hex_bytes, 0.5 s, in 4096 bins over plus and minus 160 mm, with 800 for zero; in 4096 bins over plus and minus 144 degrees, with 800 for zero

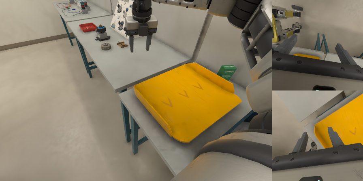R 16 249 509, -3 99 13, 98 0 20, 58. L -307 80 128, 0 100 0, -53 0 85, 110. Base. Head -32 45. Camera 486, 0 71 71, 100 0 0

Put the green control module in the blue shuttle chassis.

794B657E27E08228BA796800800800800800800000804800800800800
